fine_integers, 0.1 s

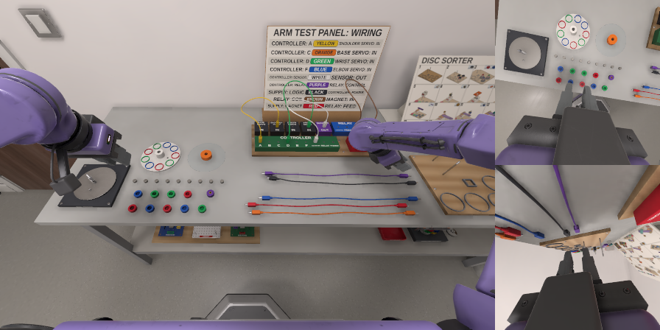R 539 -507 77, -6 -82 -57, 100 -8 1, 21. L 422 290 245, 37 0 -93, 0 -100 0, 21. Head 0 52. Camera 126 0 595, 62 0 -78, 0 -100 0
53920,-50712,7749,17154,15781,-8896,2070,42177,29032,24453,-30813,82,-5982,2107,-7,9017

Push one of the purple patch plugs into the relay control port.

54125,-51126,5863,16847,15853,-9005,2071,42161,29048,24442,-30814,83,-5979,2107,-13,9017
